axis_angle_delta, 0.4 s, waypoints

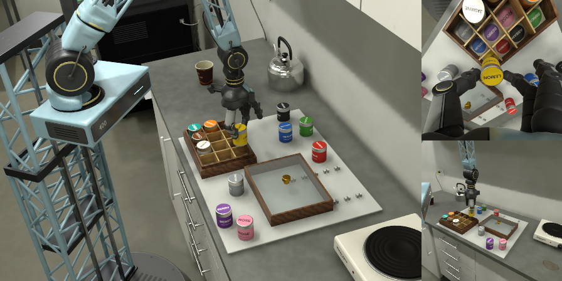R 431 322 154, 0 3 -100, 10 99 3, 43, tips 0 -34 175, 30 95 176, 0 33 178, -30 96 176. Base. Camera 1079 -1109 1204, -39 72 -57, 91 41 -10

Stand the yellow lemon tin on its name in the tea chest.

position: 0.2 -0.2 -4.0; rotation: 0.10 -0.14 0.98 0.8; gripper: 2.9; thumb: 0.0 1.5 -0.4; index: 0.0 0.0 -0.1; middle: 0.0 -2.1 -0.6; ring: 0.0 0.0 0.0
base: 0.0 0.0 0.0
